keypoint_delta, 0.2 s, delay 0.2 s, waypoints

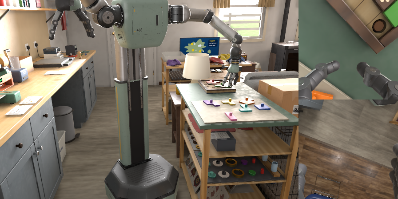R -297 71 974, 0 100 0, 86 0 50, 126, tips 0 -75 145, 23 74 147, 0 74 147, -23 74 147. L 599 498 1734, 1 100 0, 73 -1 69, 25, tips 0 22 145, 23 -102 130, 0 -21 146, -23 -101 130. Base. Camera 1365, -1 33 94, 100 2 0

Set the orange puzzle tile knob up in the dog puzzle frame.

R500500500500500500500500500 L530510390475500509525500491t500500500i500500500m500500500r500499499 B500500500
